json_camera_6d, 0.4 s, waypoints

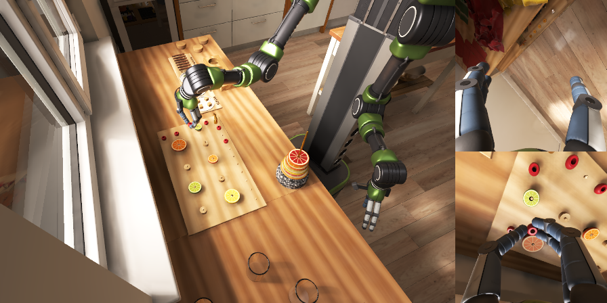R -150 -117 999, 0 65 76, 84 41 -35, 9, tips 0 -14 145, 12 10 146, -12 14 146. L 542 246 973, -8 90 43, 39 -37 84, 126, tips 0 75 145, 12 -74 147, -12 -74 147. Base. Camera 1640, 0 -61 -79
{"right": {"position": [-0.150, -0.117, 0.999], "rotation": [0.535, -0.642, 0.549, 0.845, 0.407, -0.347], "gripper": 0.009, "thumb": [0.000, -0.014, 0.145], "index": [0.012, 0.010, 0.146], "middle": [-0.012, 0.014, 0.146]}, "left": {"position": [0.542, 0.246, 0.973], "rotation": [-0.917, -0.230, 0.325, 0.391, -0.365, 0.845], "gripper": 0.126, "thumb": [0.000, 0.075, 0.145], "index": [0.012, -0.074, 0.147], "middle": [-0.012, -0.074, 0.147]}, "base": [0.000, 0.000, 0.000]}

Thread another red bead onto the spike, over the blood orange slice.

{"right": {"position": [-0.064, -0.114, 0.931], "rotation": [0.197, -0.744, 0.639, 0.980, 0.141, -0.139], "gripper": 0.000, "thumb": [0.000, -0.010, 0.143], "index": [0.012, 0.006, 0.145], "middle": [-0.012, 0.009, 0.145]}, "left": {"position": [0.542, 0.246, 0.973], "rotation": [-0.917, -0.230, 0.325, 0.391, -0.365, 0.845], "gripper": 0.126, "thumb": [0.000, 0.075, 0.145], "index": [0.012, -0.074, 0.147], "middle": [-0.012, -0.074, 0.147]}, "base": [0.000, 0.000, 0.000]}
